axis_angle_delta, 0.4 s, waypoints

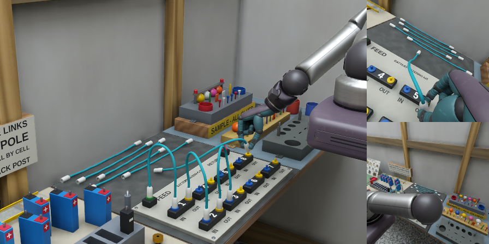R 386 -48 138, -3 24 -97, 100 5 -2, 4, tips 16 33 124, 15 60 126, 7 44 65, -10 42 57, -22 42 52. Base. Camera -197 1218 714, 51 -79 -35, -83 -55 3

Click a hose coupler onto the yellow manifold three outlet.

position: -3.8 8.5 -4.5; rotation: 0.99 0.01 0.10 12.2; gripper: 0.0; thumb: -0.1 0.8 -0.2; index: 0.1 -0.9 -0.3; middle: 0.0 0.0 0.0; ring: 0.0 0.0 0.1; little: 0.1 -0.1 0.1
base: 0.0 0.0 0.0
